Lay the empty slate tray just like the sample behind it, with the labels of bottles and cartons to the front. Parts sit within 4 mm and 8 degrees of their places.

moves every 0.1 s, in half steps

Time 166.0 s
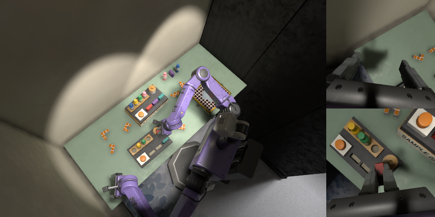C569 R509826333463593497491500600017e569769409 L446803252450587499498500600094e520793193

R460526410498452500500
R462532412498450500500
R464536414498450502500
R467544422500452502500
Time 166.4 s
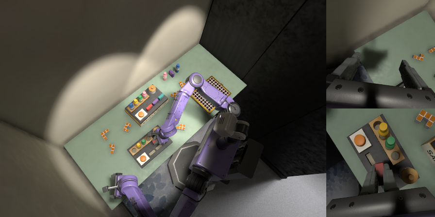C569 R502831318466593486462500593017e560774400 L446803252450587499498500600094e520793193

R469550430500456502500
R474552444500460502500
R481552459498466500500
R488546477498474500500
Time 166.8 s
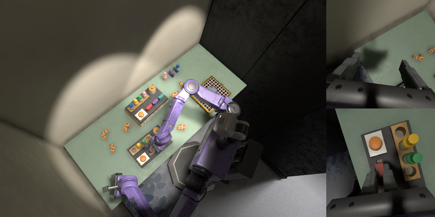C569 R498840307470593478441500581017e555780393 L446803252450587499498499600094e520793193

R495538490498484500500
R498524496
R500510498500496502500
hold
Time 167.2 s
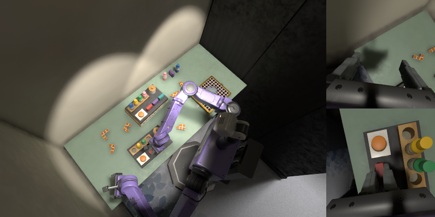C569 R497845306472593476435500576017e554784392 L446803252450587499498500600094e520793193

hold
hold
R498504502500502500500
R498508500
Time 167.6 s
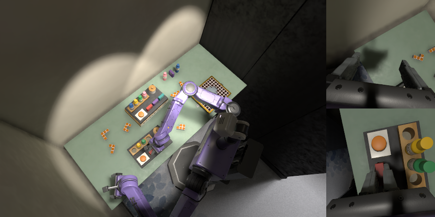C569 R497845306471593476435500576017e554783392 L446803252450587499498499600094e520793193

R500512500
R500514500
R500520500
R500522500
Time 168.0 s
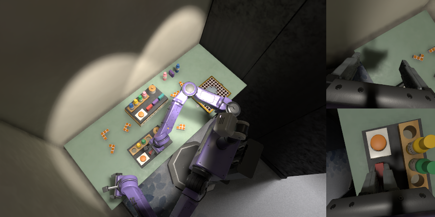C569 R497848306471593476435500576017e553785392 L446803252450587500498499600094e520793193

R500520500
hold
hold
hold
hold
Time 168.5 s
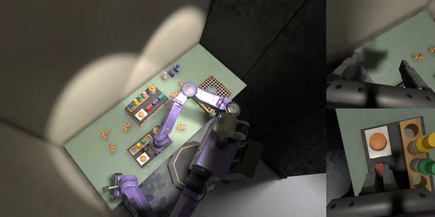C569 R497850306471593476435500576017e553786391 L446803252450587500498499600094e520793193

R500500502500500500510
hold
hold
hold
R502484500
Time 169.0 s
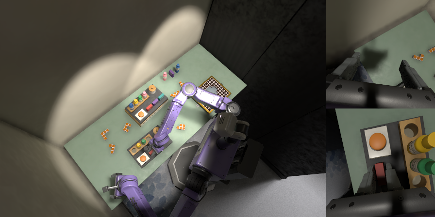C569 R497850306471593476435500576027e553786392 L446803252450587499498499600094e520793193

R502456500500502500500
R505428518498506500500
R513414549498512502500
R523422583498518502500
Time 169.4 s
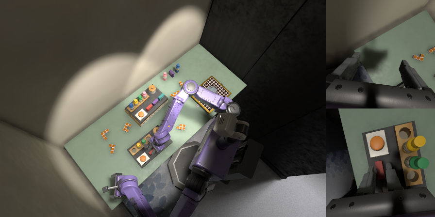C569 R498841309470593476438500578027e556781395 L446804252450587500498499600094e520793193

R529436610498522502500
R534454624498524502500
R537470632498524502500e584496597
R537482634498524502511
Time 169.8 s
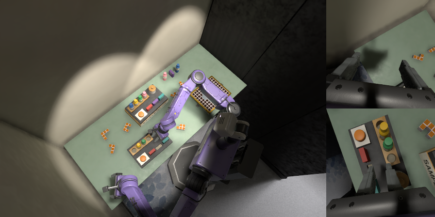C569 R503831328465591479449500586027e568777410 L446803252450587500498499600094e520793193

R537490636498524502500
R537496636498524502500
R539500636500524502500
R539502636500524502500
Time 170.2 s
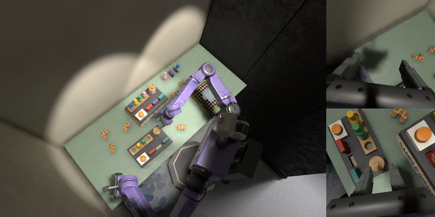C569 R509830351461590483461500592038e585779424 L446803252450587500498499600094e520793193

R539500636500524502500
R539500638498524502500
R539502638500524502500
R539502638500524504500
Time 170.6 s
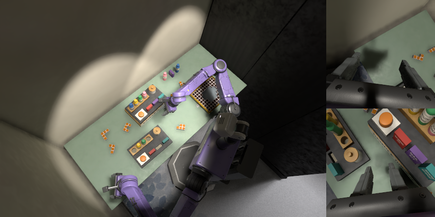C569 R516830374457590488474501597038e606781432 L446803252450587500498499600094e520793193

R539502638500524504500
R539502638500524504500
R539500636500524502500
R537500636500524502500
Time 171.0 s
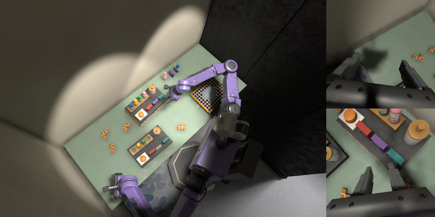C569 R522830397453588494488500599038e625786434 L446803252450587500498499600094e520793193

R537500636500524502500
R537500638500524504500
R539500638500524504500
R539502638500524504500
